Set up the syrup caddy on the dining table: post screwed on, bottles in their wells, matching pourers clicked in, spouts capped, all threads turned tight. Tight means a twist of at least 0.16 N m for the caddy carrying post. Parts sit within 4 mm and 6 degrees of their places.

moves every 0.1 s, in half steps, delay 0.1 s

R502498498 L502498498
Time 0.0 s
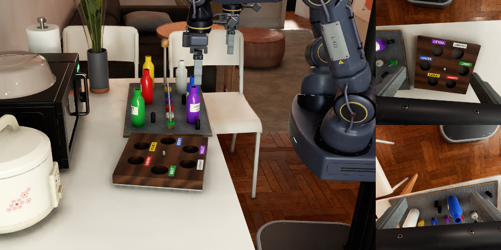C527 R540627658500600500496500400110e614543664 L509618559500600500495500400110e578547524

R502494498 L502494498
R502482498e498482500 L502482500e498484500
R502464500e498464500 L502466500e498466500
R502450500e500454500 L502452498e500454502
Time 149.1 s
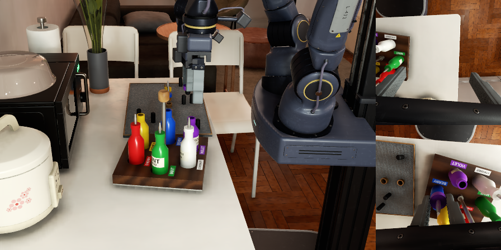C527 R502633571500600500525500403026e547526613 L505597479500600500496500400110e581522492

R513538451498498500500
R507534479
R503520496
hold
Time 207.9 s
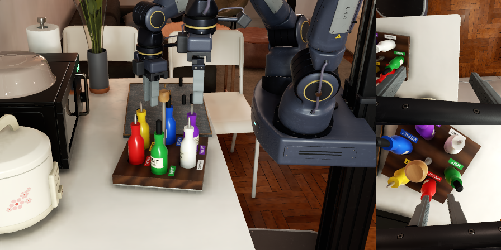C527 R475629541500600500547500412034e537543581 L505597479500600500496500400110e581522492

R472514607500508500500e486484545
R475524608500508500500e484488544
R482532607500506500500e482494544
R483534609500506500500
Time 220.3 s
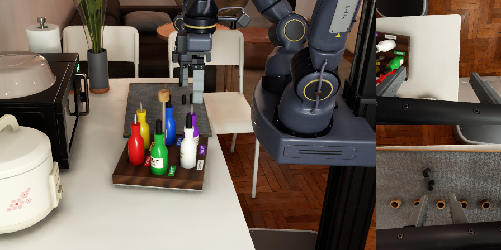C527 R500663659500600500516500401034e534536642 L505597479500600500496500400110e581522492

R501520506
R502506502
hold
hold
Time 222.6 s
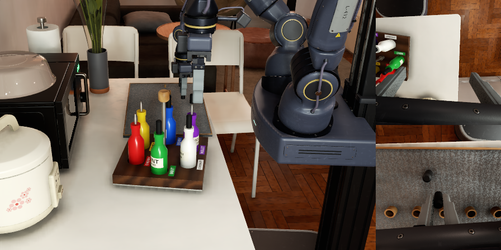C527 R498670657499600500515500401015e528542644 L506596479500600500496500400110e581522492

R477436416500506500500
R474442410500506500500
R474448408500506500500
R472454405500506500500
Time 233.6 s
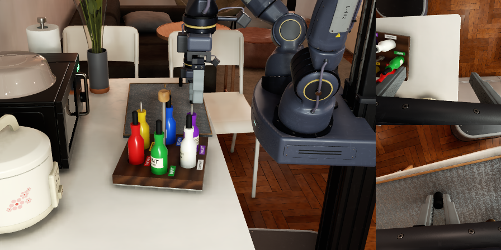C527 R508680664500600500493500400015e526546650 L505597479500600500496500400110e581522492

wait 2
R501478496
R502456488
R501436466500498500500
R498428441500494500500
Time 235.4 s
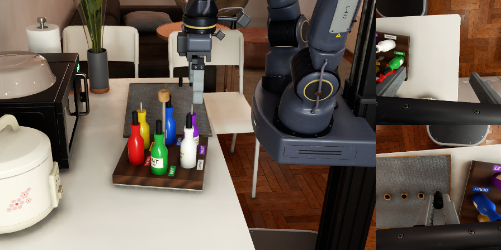C527 R506638605500600500511500401015e558521612 L505597479500600500496500400110e581522492

R497446401498490500500
R500450397498492500500
R500462395500492500500
R500476393500492500500e505512444
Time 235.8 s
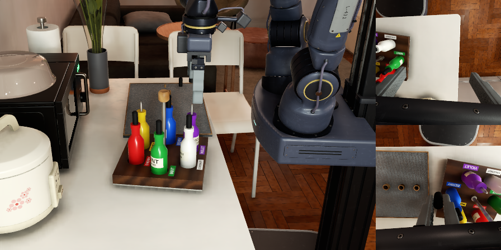C527 R505627584500600500517500402015e563521606 L505597479500600500496500400110e581522492

R501500399500492500500e494520437
R501522413e488524440
R501534446e484520455
R501534478e485514474
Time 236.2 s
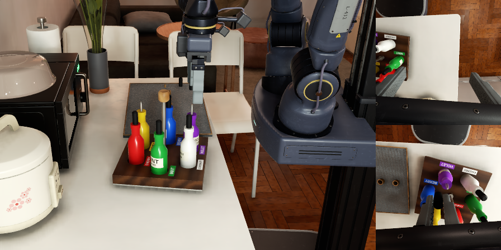C527 R505627563500600501522501403015e562524593 L505597478500600500496500400110e581522492

R503522496e491506489
R502508502498500500500e496502497
hold
R502498502
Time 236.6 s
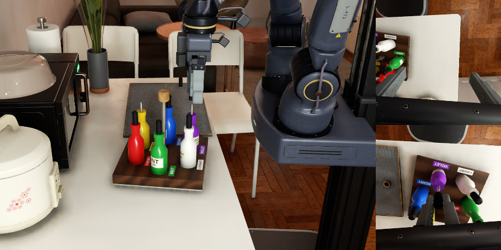C527 R505632560500600500522500403015e560526589 L505597479500600500496500400110e581522492

hold
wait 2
R503498504
hold
hold
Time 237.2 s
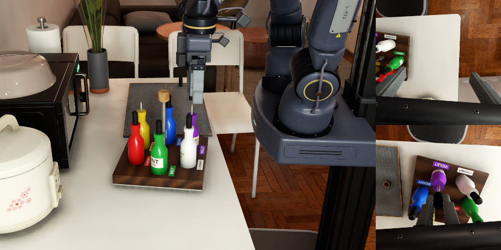C527 R505631560500600500522500403015e560526590 L505597478500600500496500400110e581522492

hold
R502510500
R504520499
R504526501
R504528503
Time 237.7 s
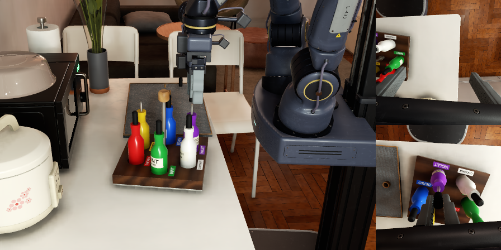C527 R505634560500600500522500403015e559527589 L505597478500600500496500400110e581522492

R504528503
R502528502
R502528502
R502526502
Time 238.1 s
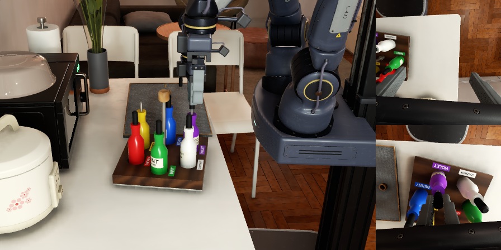C527 R505639560500600500522500403015e557529587 L505597479500600500496500400110e581522492

R502520502
R502514502
R502512502
R502512502
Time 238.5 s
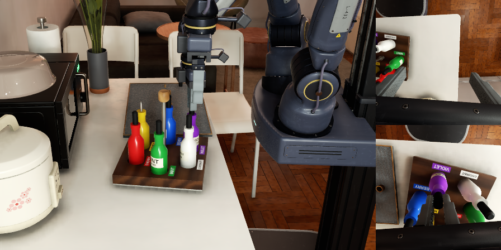C527 R505643560500600500522500403015e555530585 L505597478500600500496500400110e581522492

hold
hold
hold
R502502502
R504492503
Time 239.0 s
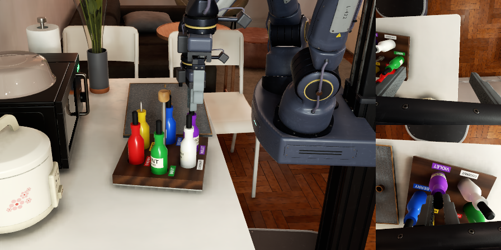C527 R505643559500600500522500403015e555530585 L506597479500600500496500400110e581522492

R504490503
hold
hold
hold
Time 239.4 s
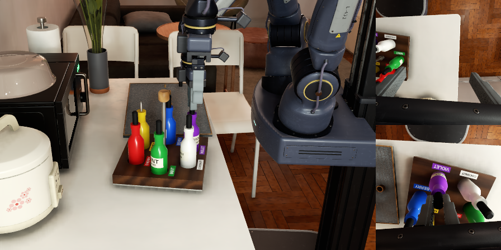C527 R505642560500600500522500403015e556530586 L505597478500600500496500400110e581522492

R502500500
R500504500500500500513
hold
R502500502
hold
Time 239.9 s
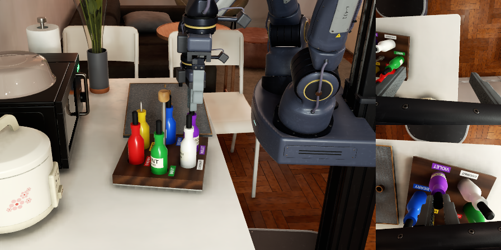C527 R505643559500600500522500403015e555530585 L505597478500600500496500400110e581522492

hold
hold
R502496502
R502480502
R501460504
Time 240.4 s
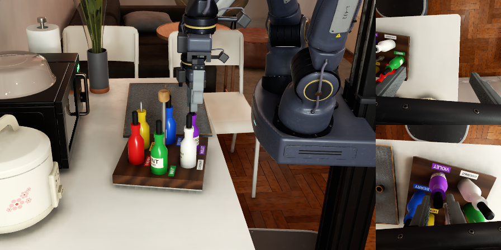C527 R505643559500600500522500403028e555530585 L505597479500600500496500400110e581522492

R501444520
R499442540500500500506
R496452572500502500500
R495468596500504500500e516476559
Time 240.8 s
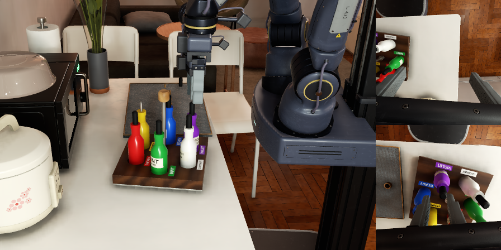C527 R505633563500600500522500403028e559526592 L506597478500600500496500400110e581522492

R495484610500506500500e510480558
R495498612500506500500
R495508612500506500500
R495514614500506500500
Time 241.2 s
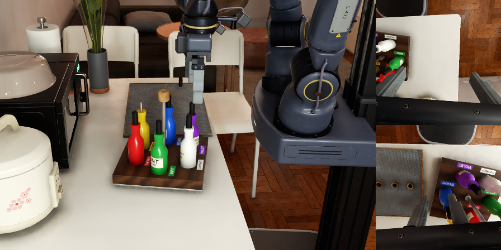C527 R504629581500600499519499402034e561521604 L505597479500600500496500400110e581522492

R495520610502506500500
R495524612502506500500
R498526609
R498528609500504502500
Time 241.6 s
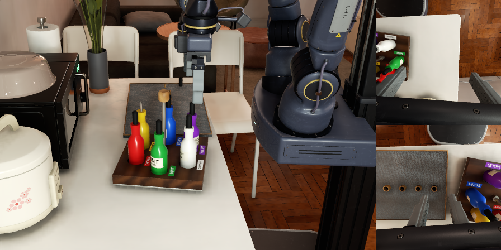C527 R502632605500600500515500401034e558521615 L505597479500600500496500400110e581522492

R496528606500506502500e473508533
R495528610502506500500
R494526608502506500500
R494524606500506500500
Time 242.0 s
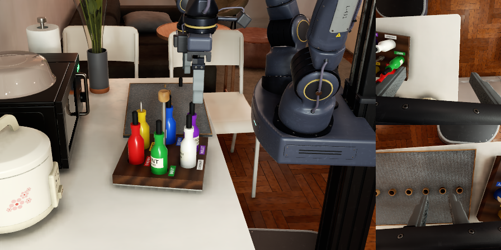C527 R501639631500600500511500401034e553522624 L505597479500600500496500400110e581522492

R496522608500506500500
R496520608500506500500
R493520610502506500500
R494522608502506500500
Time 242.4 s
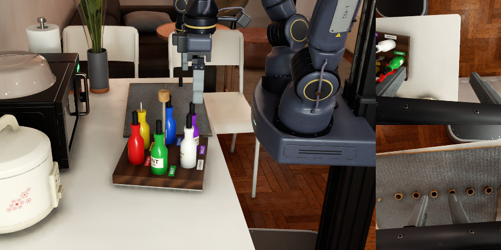C527 R500644654500600499507499400034e546526634 L505597479500600500496500400110e581522492

R494524606
R496524606500504502500
R496528606500506502500e465542548
R496532604500506500500
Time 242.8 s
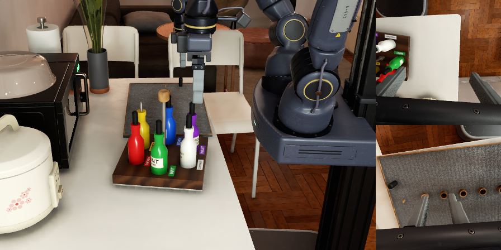C527 R498650677500600500503500400034e540533645 L505597479500600500496500400110e581522492

R494540602502506500500
R495544598502506502500
R496552588
R499554570
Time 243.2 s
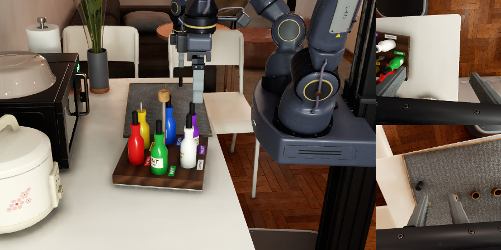C527 R497658698500600500499500400034e532544656 L505597479500600500496500400110e581522492

R500546542
R499534520
R499516504
hold
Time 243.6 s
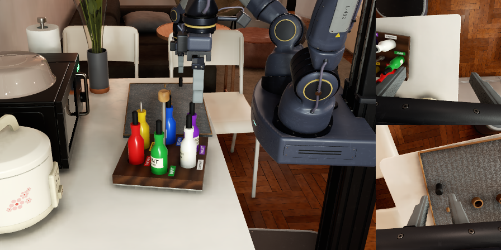C527 R496668709500600500498500400034e529554664 L505596479500600500496500400110e581522492

R502498498
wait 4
R500498498
hold
hold
hold
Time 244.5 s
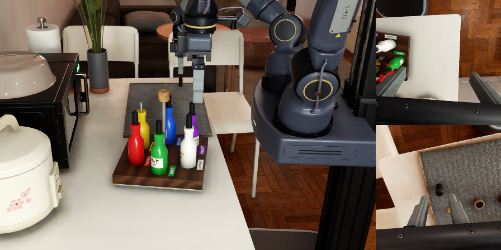C527 R496669709500600500498500400034e528554664 L505597479500600500496500400110e581522492

R503516496
R503534494
R503544496
R502540498
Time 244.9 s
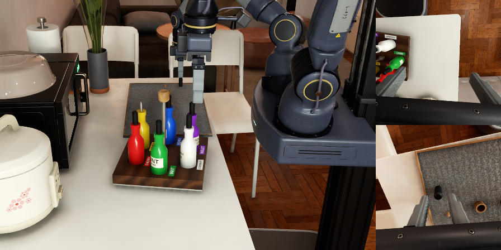C527 R496673708500600500498500400034e527556665 L505597479500600500496500400110e581522492

R502528500500500500500
R502518498500500500476
R502508500
R502504500
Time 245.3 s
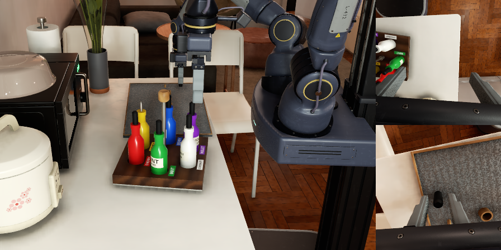C527 R496679708500600500498500400031e525560666 L505596479500600500496500400110e581522492

hold
hold
R500500498
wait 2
R501480496
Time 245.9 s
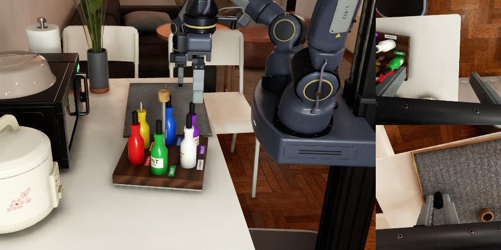C527 R496679708500600500498500400015e525561667 L506597479500600500496500400110e581522492

R498458486
R493438461
R487432434500498500500e507442444
R483430413500494500500e509438433
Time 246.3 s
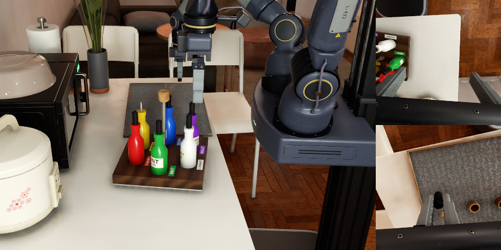C527 R495670702499600500499500400015e527555663 L506596479500600500496500400110e581522492

R482438405500494500500
R481444401500494500500
R480448396498494498500
R480454396498494498500
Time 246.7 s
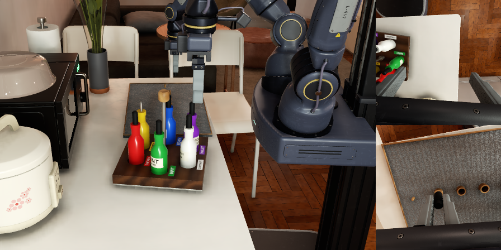C527 R491658682499600500503500400015e530542649 L505597479500600500496500400110e581522492

R480456396500494500500
R480458394500494500500
R480460392500494500500
R480462392498494500500e516480440
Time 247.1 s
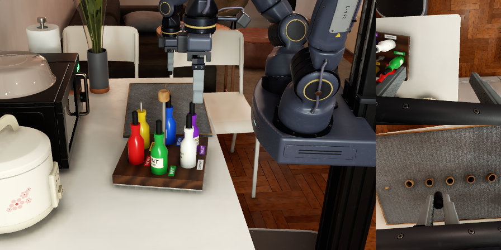C527 R486649660500600500507500400015e534535636 L506597479500600500496500400110e581522492

R482464393498494500500
R480464392500494500500
R480462390500494500500
R480462392500494500500
